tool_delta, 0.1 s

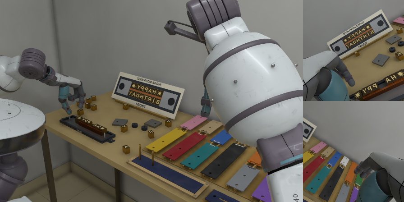R 175 275 669, 0 100 0, 64 0 77, 119, tips 21 -14 152, 30 130 154, 6 130 155. L -308 473 1075, 9 99 7, -57 11 -81, 21, tips 21 -29 153, 23 -87 154, 9 -54 93. Base. Camera 562, 0 38 92, 100 -1 0

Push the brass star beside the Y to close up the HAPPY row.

R500501500500500500500 L463505516488510507501t500501500i500499500m500500500
